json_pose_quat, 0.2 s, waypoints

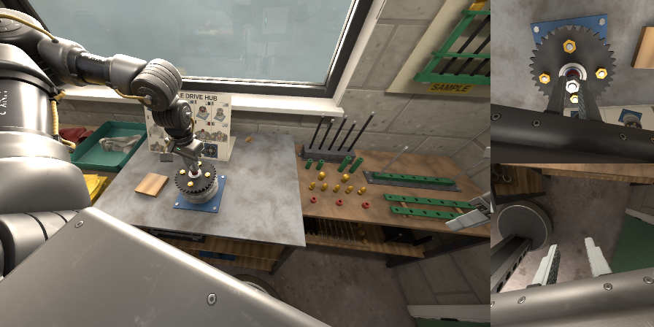R 431 -360 251, 0 0 -100, 54 -84 0, 39. L 395 342 164, 0 0 -100, 7 100 0, 18. Base. Head 22 49. Camera 123 30 603, 61 25 -75, 38 -92 0
{"right": {"position": [0.431, -0.360, 0.251], "rotation": [0.001, 0.959, 0.283, 0.001], "gripper": 0.039}, "left": {"position": [0.395, 0.342, 0.164], "rotation": [0.000, -0.033, -0.999, 0.000], "gripper": 0.018}, "base": [0.000, 0.000, 0.000], "head": [0.391, 0.852]}

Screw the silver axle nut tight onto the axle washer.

{"right": {"position": [0.430, -0.360, 0.251]}, "left": {"position": [0.395, 0.342, 0.163], "rotation": [0.000, -0.290, -0.957, 0.000], "gripper": 0.000}}
